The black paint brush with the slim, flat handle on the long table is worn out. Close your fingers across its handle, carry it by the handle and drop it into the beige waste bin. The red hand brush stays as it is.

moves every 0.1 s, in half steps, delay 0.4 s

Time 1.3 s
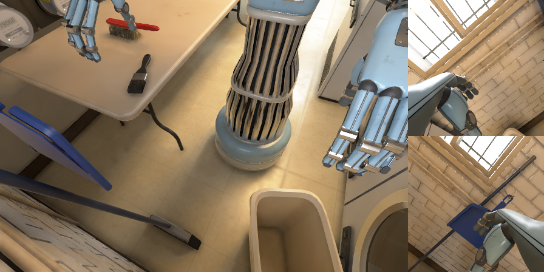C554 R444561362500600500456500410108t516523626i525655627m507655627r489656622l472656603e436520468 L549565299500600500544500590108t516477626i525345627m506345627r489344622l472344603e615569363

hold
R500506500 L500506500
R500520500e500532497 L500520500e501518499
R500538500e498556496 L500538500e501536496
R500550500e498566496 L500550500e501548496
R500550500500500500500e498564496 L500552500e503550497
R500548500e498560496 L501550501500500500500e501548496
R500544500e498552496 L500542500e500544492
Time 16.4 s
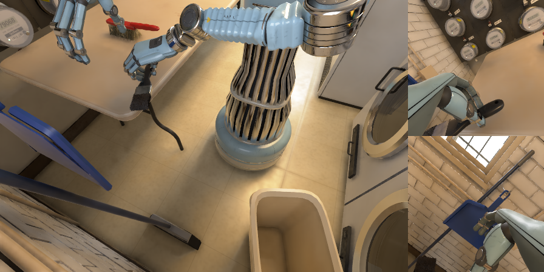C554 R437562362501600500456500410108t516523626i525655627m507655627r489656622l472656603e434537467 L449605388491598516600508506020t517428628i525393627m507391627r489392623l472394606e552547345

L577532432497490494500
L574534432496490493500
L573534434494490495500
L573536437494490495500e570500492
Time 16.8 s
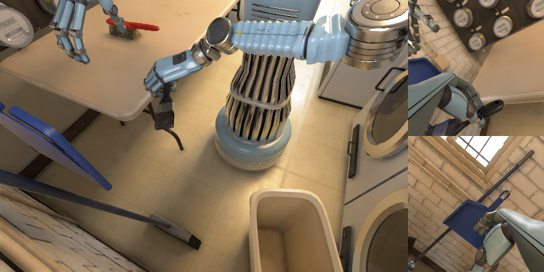C554 R437562362501600500456500410108t516523626i525655627m507655627r489656622l472656603e434537467 L466610373492599512599506513019t516428628i525393627m507391627r489392622l472394606e569549337

L573538437496490496500e566500496
L571540435496488496500
L571542435496488493500
L570544437496488493500
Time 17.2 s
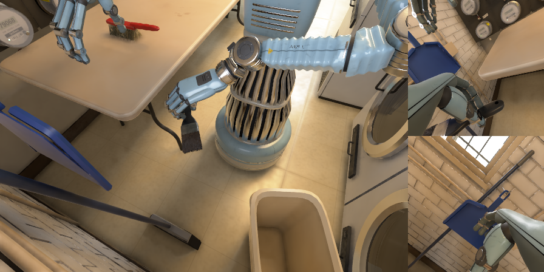C554 R437562362501600500456500410108t516523626i525655627m507655627r489656622l472656603e434537467 L482618359495600508598503521019t516428628i525393627m507391627r489392622l472394606e586551333

L569546438494488495500
L569548438494488495500
L567550440497488494500e544506511
L567552440497488494500e539508511
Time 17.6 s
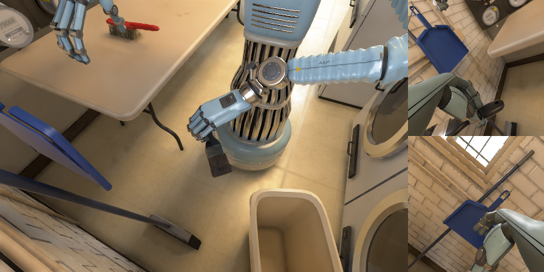C554 R437562362500600500456500410108t516523626i525655627m507655627r489656622l472656603e434537467 L498626344498600505596500529019t516428628i525393627m507391627r489392622l472394606e601552333

L566552441494490495500e536514514
L566556444494490495500
L566556444497488494500
L565560445497488494500
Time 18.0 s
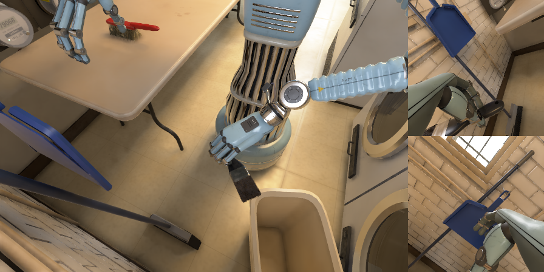C554 R437562362500600500456500410108t516523626i525655627m507655627r489656622l472656603e434537467 L513637331501600502593498537019t516428628i525393627m507391627r489392622l472394606e613555336

L563562444497488494500t502482494m499507499r500503500
L563564447497488494500
L561566450496490496500
L559568451496490496500
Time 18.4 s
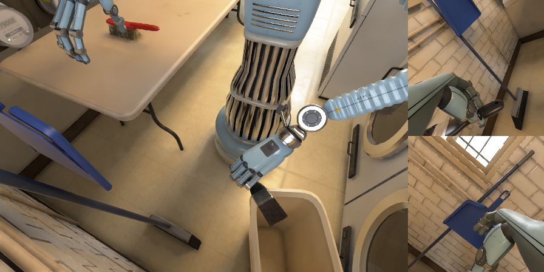C554 R437562362500600500456500410108t516523626i525655627m507655627r489656622l472656603e434537467 L527650318505600500589495545019t516428628i525393627m507391627r489392622l472394606e620559339

L558572453497490494500
L556574454497490494500
L552576459496490496500
L551578463496490496500
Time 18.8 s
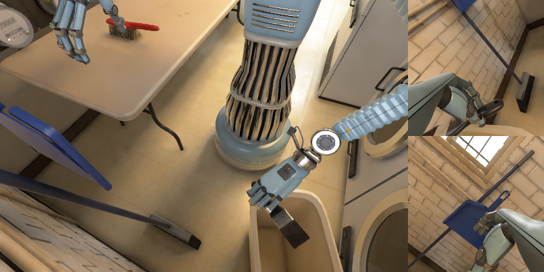C554 R437562362500600500456500410108t516523626i525655627m507655627r489656622l472656603e434537467 L541665307509600499585493552019t516427628i525392628m506391628r489392623l472394606e623566344

L546572469496492496500
L537564475496494496500
L526546484497494497500
L515528492
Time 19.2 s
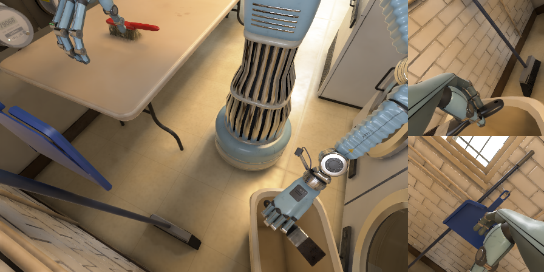C554 R437562362500600500456500410108t516523626i525655627m507655627r489656622l472656603e434537467 L553681297512599498581491558019t516427628i525392628m506391628r489392623l472394606e621577349

L504512496
hold
hold
hold
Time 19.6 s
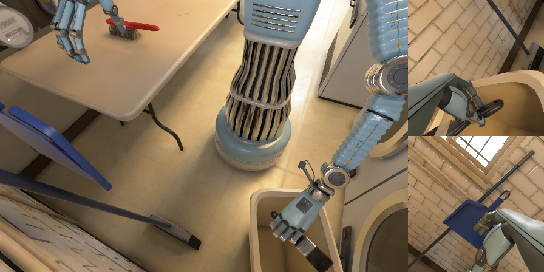C554 R437562362500600500456500410108t516523626i525655627m507655627r489656622l472656603e434537467 L561694292515599497578490561019t516427628i525392628m506391628r489392623l472394606e612588355

Lt501489497i499510498m500506498
Lt500496499i500503500m500502500r500501500
Lt500501499i500499500m500499500r500499500l500499500
Lt500504498i500496500m500496500r500496500l500496500
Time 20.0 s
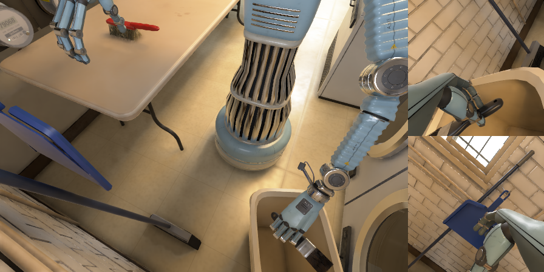C554 R437562362500600500456500410108t516523626i525655627m507655627r489656622l472656603e434537467 L561695292515599497578490562019t516427628i525392628m506391628r489392623l472394606e610590356

Lt500508499i500494500m500494500r500494500l500494500
Lt500515501i500484500m500484500r500483500l501482500
Lt500521502i500474499m500481501r500481501l500470500
Lt500521501i500478499m500481500r500483500l501477500
